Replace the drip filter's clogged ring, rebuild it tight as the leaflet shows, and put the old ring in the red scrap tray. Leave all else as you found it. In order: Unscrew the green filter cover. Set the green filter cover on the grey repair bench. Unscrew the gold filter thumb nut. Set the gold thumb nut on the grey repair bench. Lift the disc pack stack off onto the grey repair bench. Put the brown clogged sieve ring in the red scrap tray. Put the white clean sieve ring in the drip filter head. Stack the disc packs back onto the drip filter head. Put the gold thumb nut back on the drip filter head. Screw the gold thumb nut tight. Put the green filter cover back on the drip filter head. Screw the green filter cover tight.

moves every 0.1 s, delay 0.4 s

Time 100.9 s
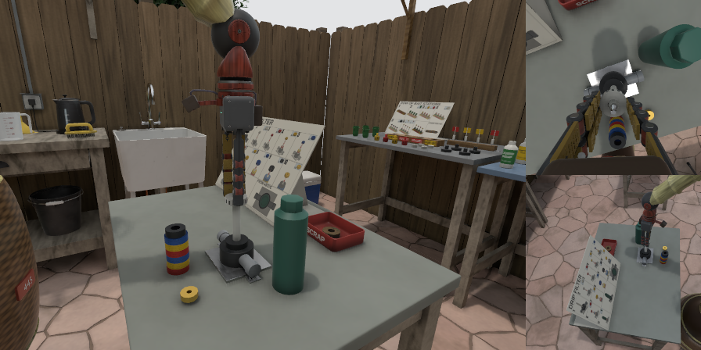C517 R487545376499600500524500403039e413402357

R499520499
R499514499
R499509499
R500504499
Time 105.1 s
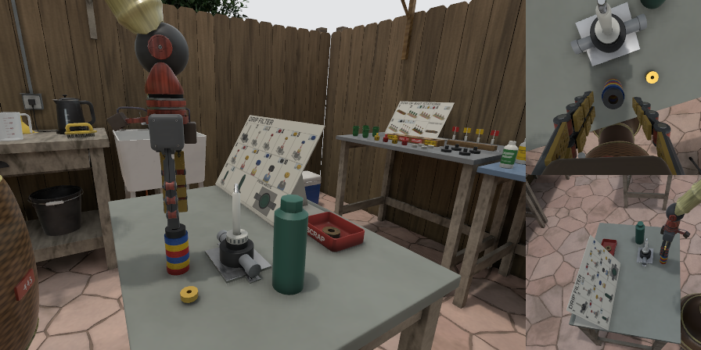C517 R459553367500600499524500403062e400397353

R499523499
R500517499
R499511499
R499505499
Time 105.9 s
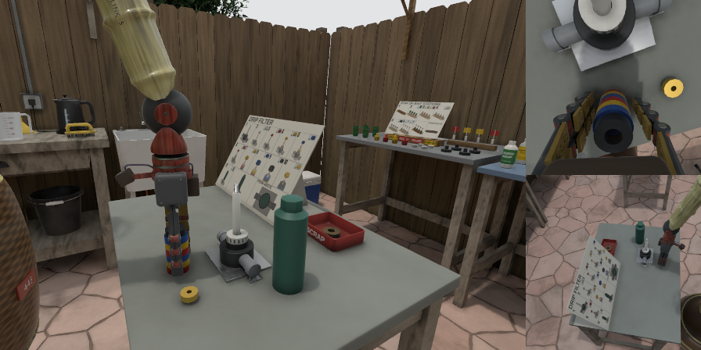C517 R459576367499600499524500403062e416411357

R500499499500501500460
R500499499500500500460
hold
R499498499500500500460
R499498500501500500460
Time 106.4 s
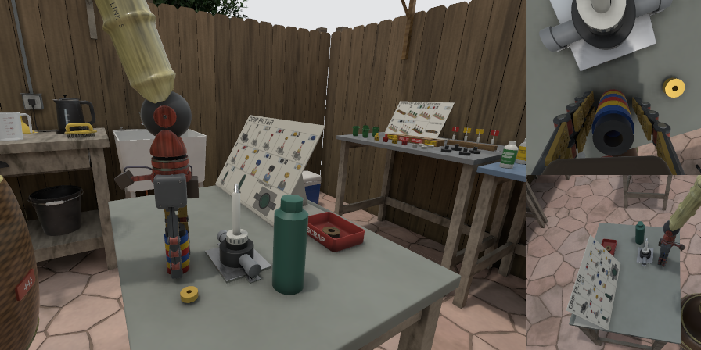C517 R459577367500600499523500403062e416412357

R499498500501500500460
R499498499500500500490
R499499499500500500490
R499499499500500499490
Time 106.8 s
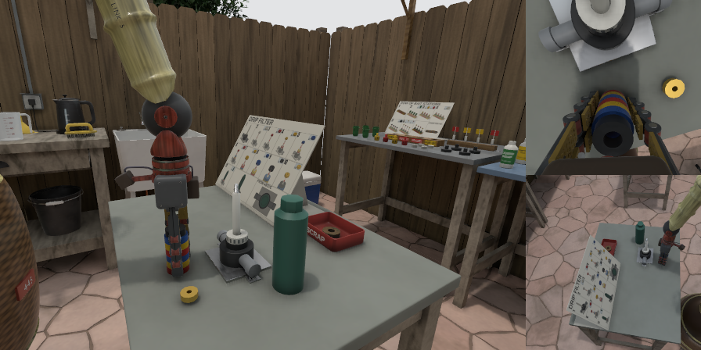C517 R459577367499600499524500403041e417412357

R500495499
R499489499500500500500
R500480500
R500471499
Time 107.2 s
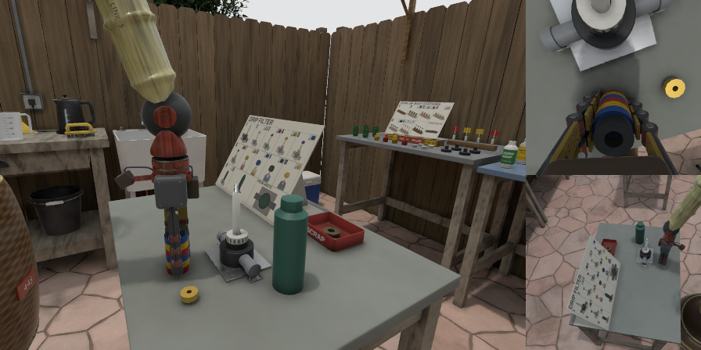C517 R459577367499600500524500403040e417412357

R502463500
R503457500
R505455501
R508454502
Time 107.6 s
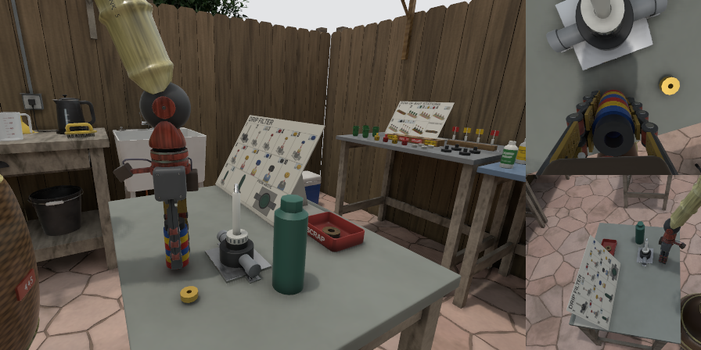C517 R459572367500600500524500403040e414409357

R512456503
R516457504
R520459505
R524462506
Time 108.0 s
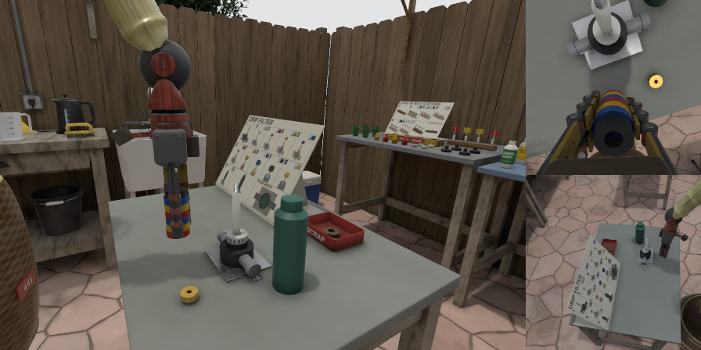C517 R461555368500600500524500403040e403400354

R529468508500499500500
R535474509
R536484509
R534493509
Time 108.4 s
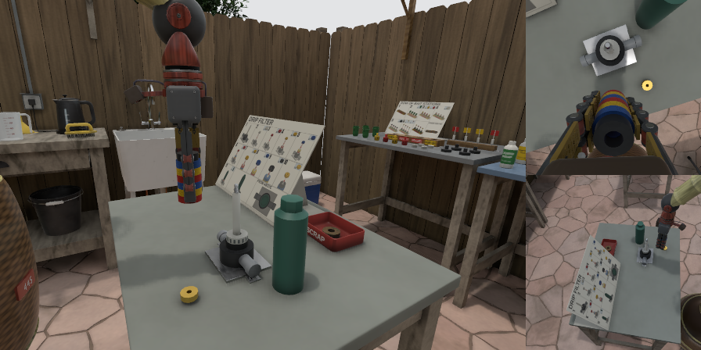C517 R467538370500600500524500403040e396394352

R525502507
R515506504
R506506500
hold
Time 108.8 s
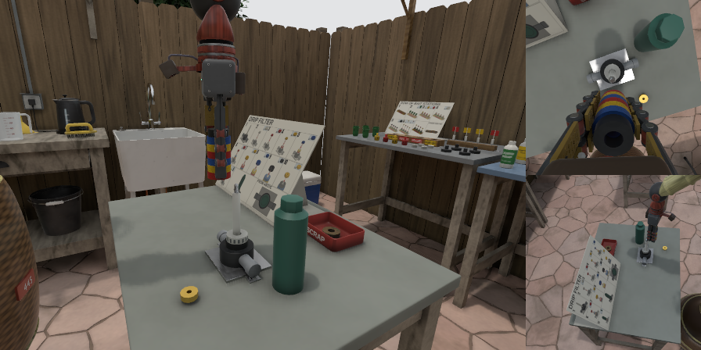C517 R481530374499600499525500403040e400394354

R499499499
hold
hold
R500499499
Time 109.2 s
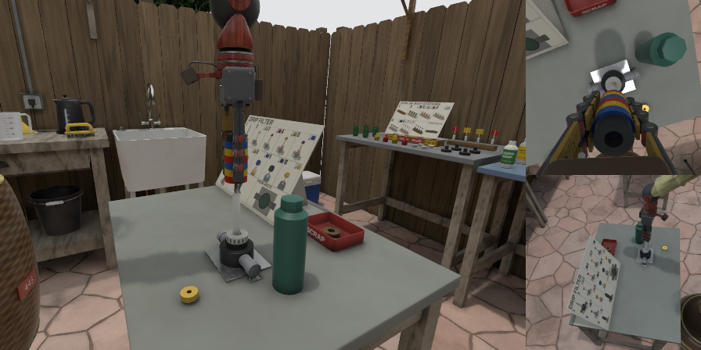C517 R487532376500600499525500403040e406398355

R500500499
R500502499
R499503499
R499504499
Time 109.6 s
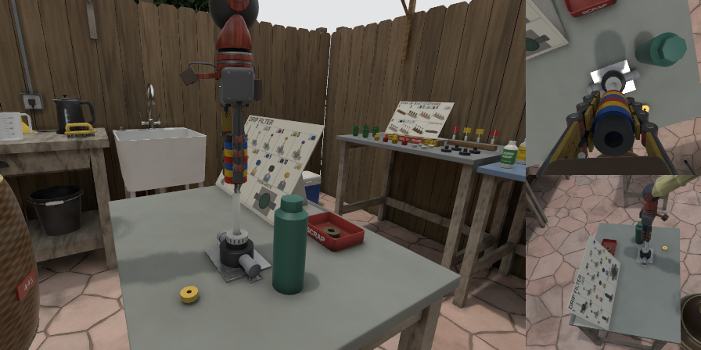C517 R487532376500600500525500403040e406398355

R499504499
R499504499
R499503499
R499503499
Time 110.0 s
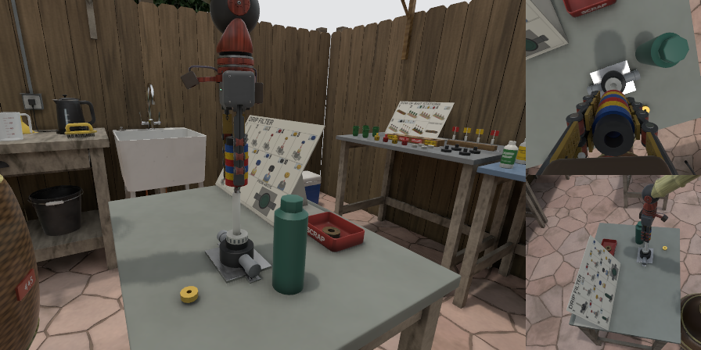C517 R488534376500600500525500403040e407398355

R499504499
R499504499
R499504499
R499503499
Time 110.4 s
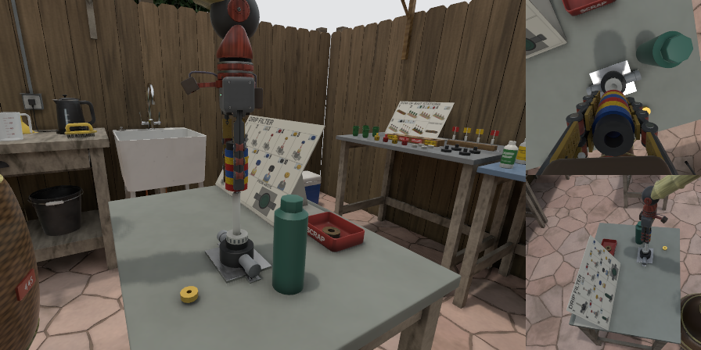C517 R488536376500600500525500403040e408399356

R499504499
R499503499
R499502499
hold
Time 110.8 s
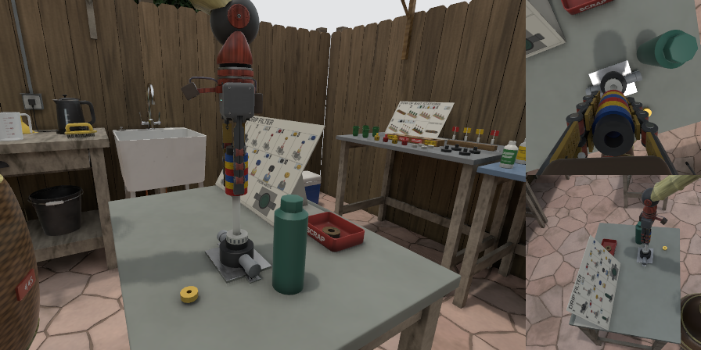C517 R488539376500600500525500403040e409400356

hold
hold
R499504499
R499511499
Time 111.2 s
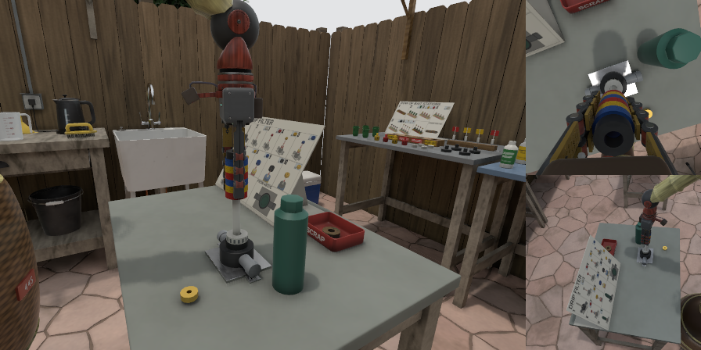C517 R488540376500600500525500403040e410401356

R499519499
R500522499
R500525499
R499524499
R499523499
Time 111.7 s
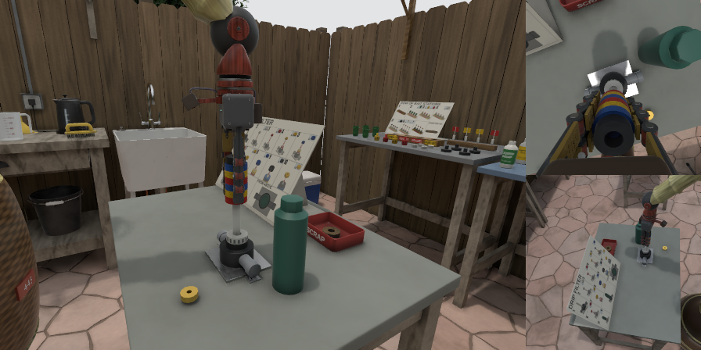C517 R487544376500600500525500403040e411402357

R500520499
R499516499
R499511499
R499504499
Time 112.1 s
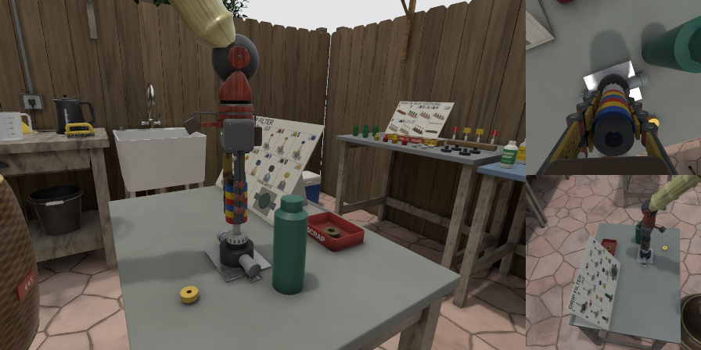C517 R487555376500600499525500403040e417407358

R499500499
hold
hold
R499500499500500500515
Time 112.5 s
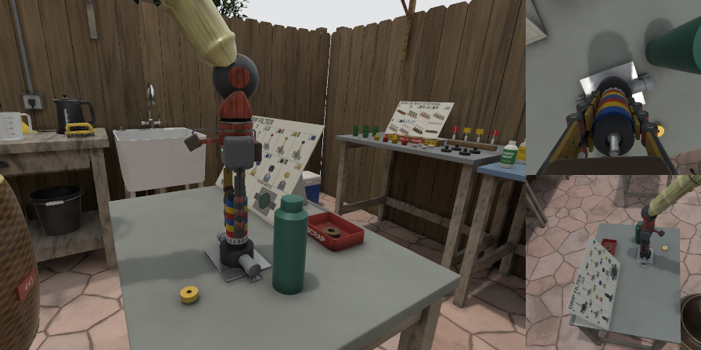C517 R488561376500600500525500403040e420411359

hold
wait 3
R499497499
R499487499500501500500
R499474499
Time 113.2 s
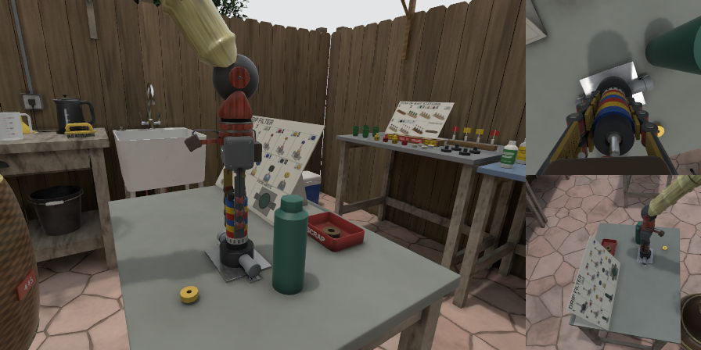C517 R488561376500600499525499403040e421411359

R499456499501502500500
R499443499501503500500
R500434499500504500500
R498434497500504500500
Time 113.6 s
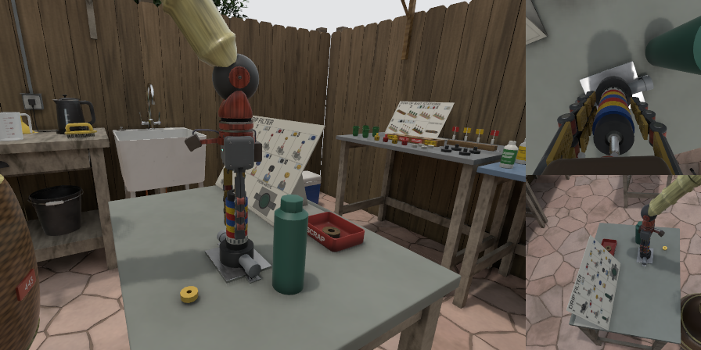C517 R488560376500600499524499403055e420411359

R496442492500504500500
R491457484500504501500
R486482474500504501500
R481506466500504501500
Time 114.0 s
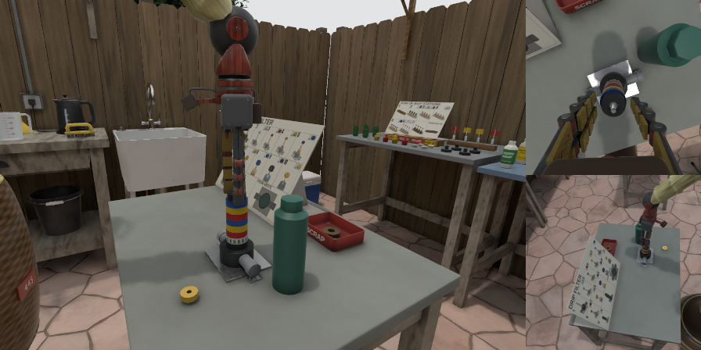C517 R487536376500600500520500402055e406398355

R478530461499504501500
R478543462499504500500
R479552465500504500500
R481555468500504500500
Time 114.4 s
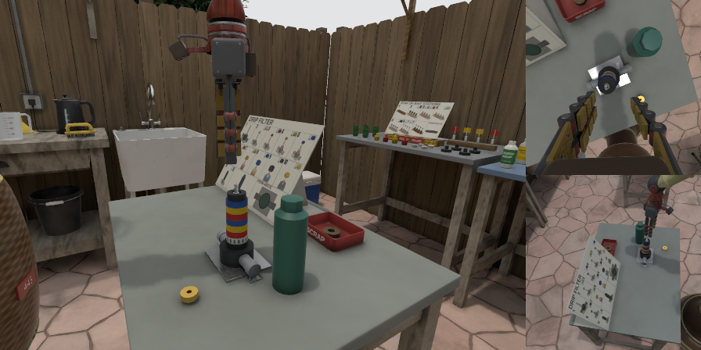C517 R484522370501600500515500401055e398393351

R483556472499504500500
R486554478499503500500
R490543486499503500500
R495530493500502499500
